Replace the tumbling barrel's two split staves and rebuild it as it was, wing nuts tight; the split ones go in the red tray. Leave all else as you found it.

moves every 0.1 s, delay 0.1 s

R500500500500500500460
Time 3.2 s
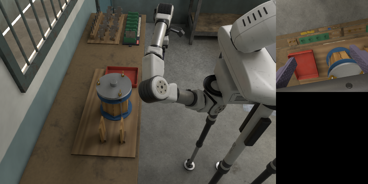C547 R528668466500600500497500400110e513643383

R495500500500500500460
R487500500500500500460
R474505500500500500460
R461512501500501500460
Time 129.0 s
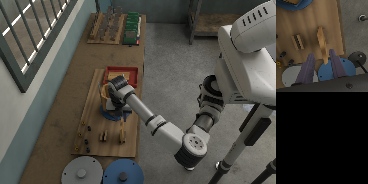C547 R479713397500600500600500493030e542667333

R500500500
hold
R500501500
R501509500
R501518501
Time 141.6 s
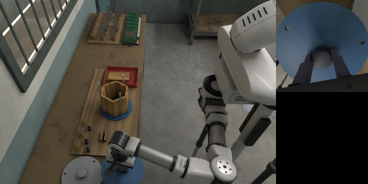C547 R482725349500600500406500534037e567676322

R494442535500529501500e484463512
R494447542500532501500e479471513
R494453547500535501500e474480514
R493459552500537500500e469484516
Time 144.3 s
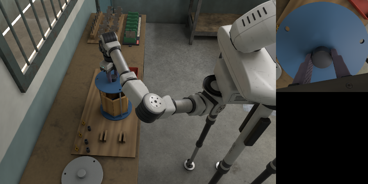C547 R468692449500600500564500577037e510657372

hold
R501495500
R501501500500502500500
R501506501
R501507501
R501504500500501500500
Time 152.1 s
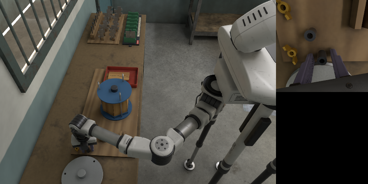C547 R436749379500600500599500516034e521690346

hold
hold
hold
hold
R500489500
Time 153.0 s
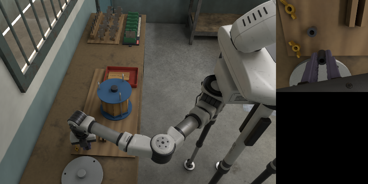C547 R437738379500600500599500516016e521682347

R508443516500499500500
R511445522500498500500
R513448527500498499500
R516452533500498499500
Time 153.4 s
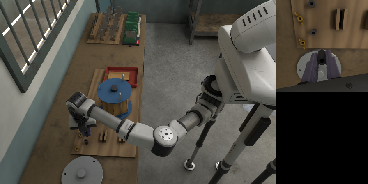C547 R440714387499600500598501518016e521670349

R518457539500498500500
R520463543500498500500
R522468546500498500500
R524473549500498500500
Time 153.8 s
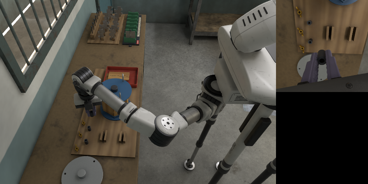C547 R448697403500600500598501520016e520661354

R525477550500497499500
R525482552501497499500e491490518
R525486553501498500500
R526491554500498500500
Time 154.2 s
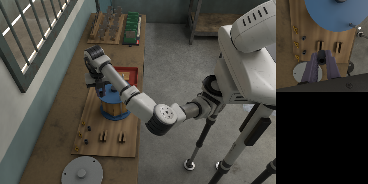C547 R459688424500600500597500524016e517656362

R527493555500498500500
R526496555
R526500554501499500500
R525504552
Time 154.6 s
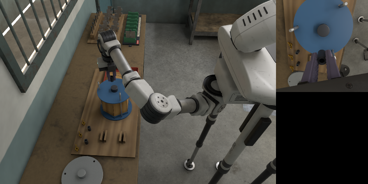C547 R470686447500600500596500526016e513651373

R524506548500499500500
R518508537
R512508524
R505506512
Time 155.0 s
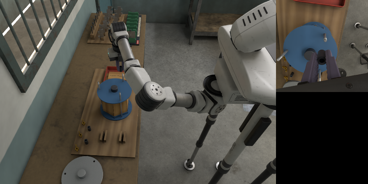C547 R479689465500600499596500528016e509650383

hold
R500500500
hold
R500501500
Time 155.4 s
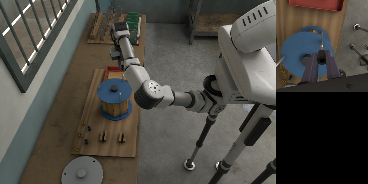C547 R480690467500600500596500528016e509650383

R500509499
R499517499
R499518499
R500516499
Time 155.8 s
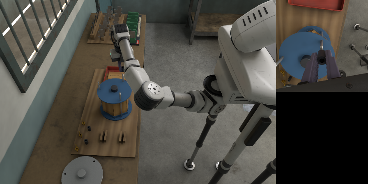C547 R479695466500600500596500528016e508653382

R500518499
R500522500
R499527500
R500529500
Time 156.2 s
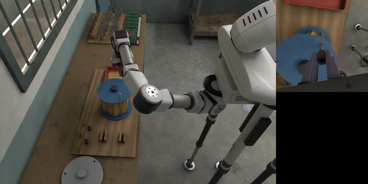C547 R480703466500600500596500527016e507657381

R500524500
R500516500
R500508500
hold
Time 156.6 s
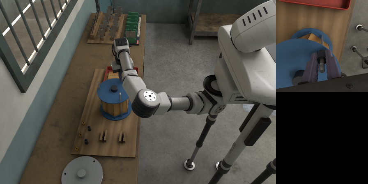C547 R480712466500600500596500527016e506660380

hold
R500501500500500500518
hold
hold
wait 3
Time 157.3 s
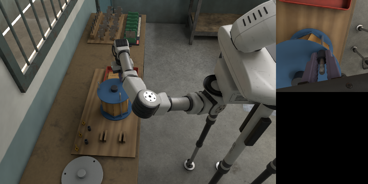C547 R480712466500600500596500528018e506660380

hold
hold
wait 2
R500486500
R500472500
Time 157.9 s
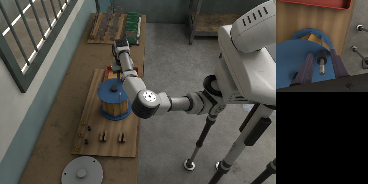C547 R480712466500600500596500528034e506659380

R500465500
R500467498
R495474491
R488481480
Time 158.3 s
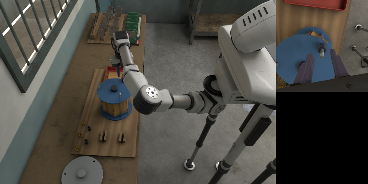C547 R479698466500600500596500527034e508653380

R479484466500499500500
R472485454500498499500
R468488447500497499500
R466492444500497500500
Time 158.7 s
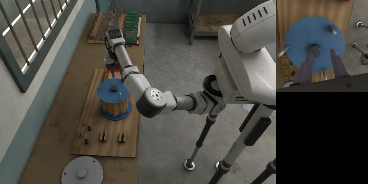C547 R470691450500600500596500529034e512653371

R466497443499496500500
R466502443499495500500
R466509445500495500500
R467514446500495500500
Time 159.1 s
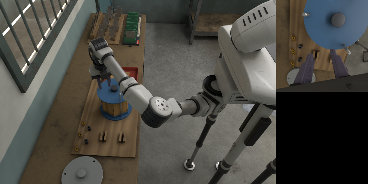C547 R455690427500600500594500535034e516656363

R468521447499495500500
R470529450499495501500
R472538455500495501500
R475545460500495500500
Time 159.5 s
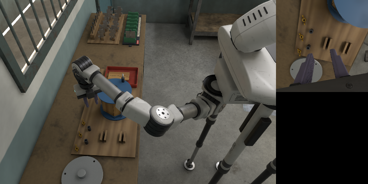C547 R442700405500600500591500542034e517663358

R480553467499496500500
R485558475499497501500
R489560484500497501500
R493558490
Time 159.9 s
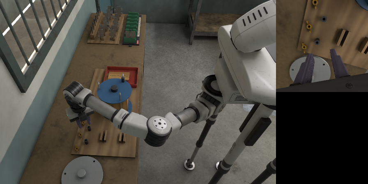C547 R434722393500600500588500547034e516675354

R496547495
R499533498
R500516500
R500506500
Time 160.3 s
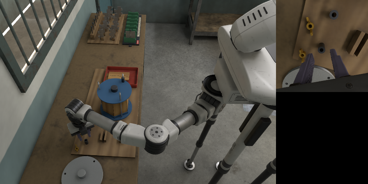C547 R433740391500600500588500548034e515682353

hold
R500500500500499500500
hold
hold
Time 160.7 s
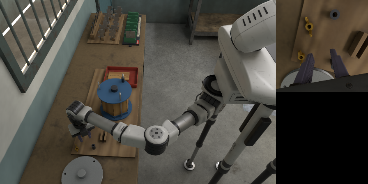C547 R433741391500600500588500548034e515682353

R500484500500500500540
R500468500500500500540
R500461500500500500540
R500467500500500500540
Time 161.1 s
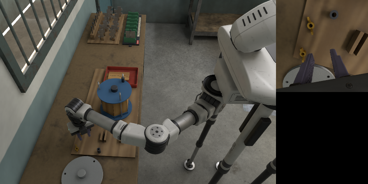C547 R433732390500600500588500548034e516677354

R499481500500500500540
R500493500500500500540
R500500500500500500540
R500500500500500500536
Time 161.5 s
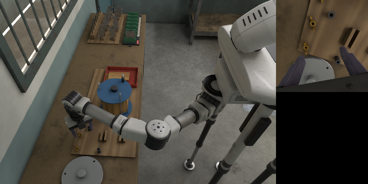C547 R433725391500600500588500548079e516675355

hold
hold
hold
R505500496500500500460
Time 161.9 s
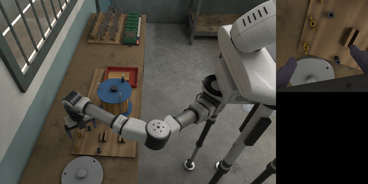C547 R433725391500600500588500548110e516675355

R511500492500500500460
R519508485500500500460
R525518481
R528528478
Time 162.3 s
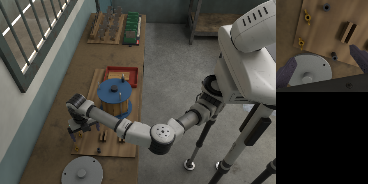C547 R440729385499600500588500548096e522676347

R527530480500500500460
R519527486500500500460e518516482
R511520492500500499464
R504511496
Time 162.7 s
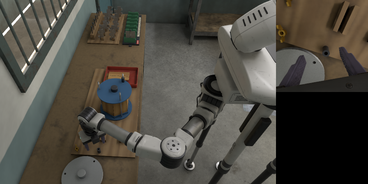C547 R448740379500600500588500548070e530682339

hold
R501500500
hold
hold
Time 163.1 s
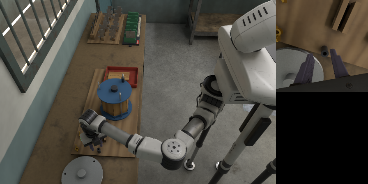C547 R449741379500600500588500548034e530682339

hold
R503509499
R506517498
R505522498
R502519499
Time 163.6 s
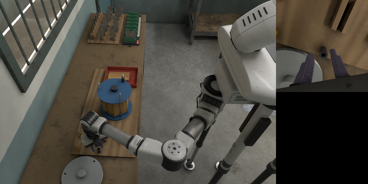C547 R451745378500600500588500548034e531685338

R500512500
hold
R500500500
R500500500500500500466
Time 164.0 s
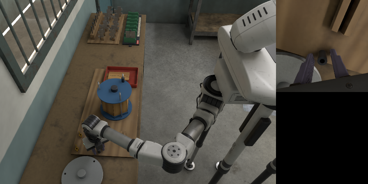C547 R451749378500600500588500548034e531686338

hold
hold
hold
hold
hold
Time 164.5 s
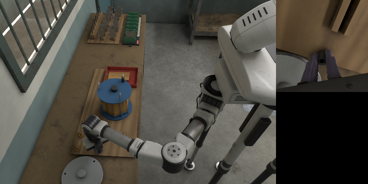C547 R451749378500600500588500548016e531686338

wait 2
R500487500
R501473501
R503456505
R505446511500499500500
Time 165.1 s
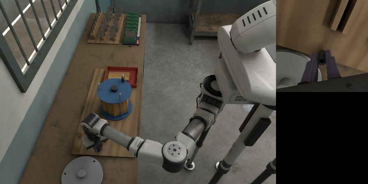C547 R451742378500600500588500548016e532681338

R509441520500498500500
R513443527500497500500
R517447534500497500500
R519451539500497500500
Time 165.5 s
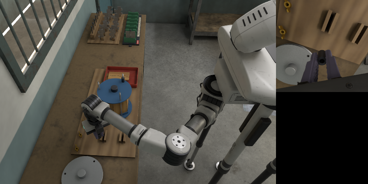C547 R455719387500600500586500551016e532668340

R521455544500496500500
R522459547500496499500
R524464549501496499500
R525468551501497500500
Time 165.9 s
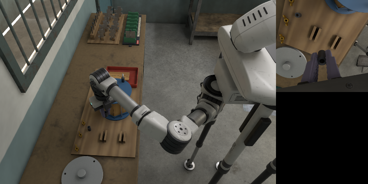C547 R464700406500600500583500556016e529658347

R525473552500498500500
R524478550500498500500
R519488539
R513496526
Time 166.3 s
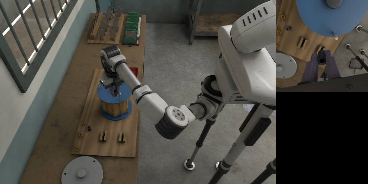C547 R475690427500600500581501559016e526650355

R506500513
hold
hold
R500500500
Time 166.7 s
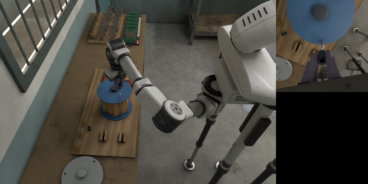C547 R477690431500600500581500559016e525649357

R500502500
R500510500
R501518499
R501520499
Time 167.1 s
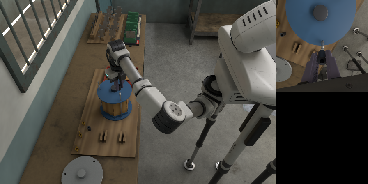C547 R477694431500600500581500559016e524651356

R500517499
R500518500
R500522500
R499527500
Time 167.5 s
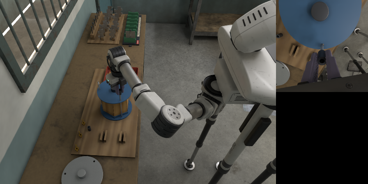C547 R477702431500600500581500559016e524654354

R499528500
R500524500
R500517500
R500509500
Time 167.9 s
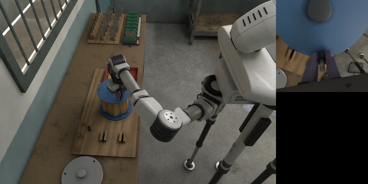C547 R477712431500600500581500559016e523659353

hold
hold
R500502500500500500518
hold
hold
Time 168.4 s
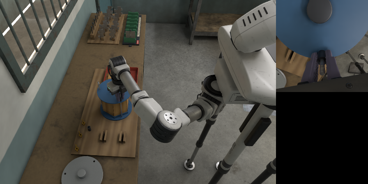C547 R477712431500600500581500559020e523659353

hold
hold
hold
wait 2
R500486500
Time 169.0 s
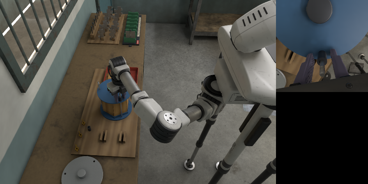C547 R477712431500600500581500559034e523659353

R500472500
R500465500
R500468499
R496478491
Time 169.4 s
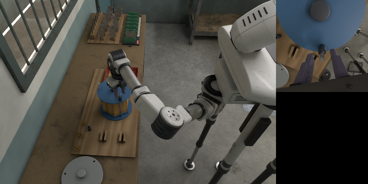C547 R477700431500600500581500559034e524653354

R490489480
R478500467
R467508460500499499500
R458518461
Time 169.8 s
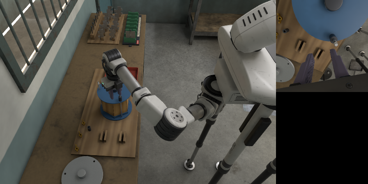C547 R469698419500600500580500559034e526655351

R453525468500498500500
R451533479
R451539488499498501500
R454546496
